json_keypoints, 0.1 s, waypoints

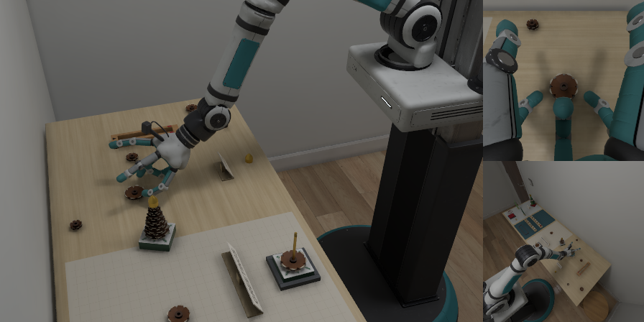R 766 46 47, 78 5 -63, -47 -62 -63, 88, tips 0 -94 146, 104 -33 136, 24 33 147, 12 -17 94, -39 -13 147. Base. Camera 785 1111 891, -20 -77 -60, -97 25 0
{"arm": {"points": [672.3, 40.1, 122.3, 790.8, 79.6, 81.0, 740.3, 13.0, 13.0], "thumb": [0.0, -94.0, 145.7], "index": [103.5, -33.4, 136.0], "middle": [23.5, 32.7, 147.0], "ring": [12.4, -17.3, 93.6], "little": [-38.6, -12.7, 147.1]}, "base": [0.0, 0.0, 0.000]}

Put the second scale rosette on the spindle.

{"arm": {"points": [685.7, 40.0, 109.7, 804.1, 79.9, 68.5, 753.6, 13.2, 0.2], "thumb": [0.0, -93.8, 145.9], "index": [102.8, -33.6, 135.7], "middle": [23.8, 32.9, 147.1], "ring": [12.5, -17.3, 93.3], "little": [-38.9, -13.1, 147.0]}, "base": [-0.1, -0.6, 0.000]}
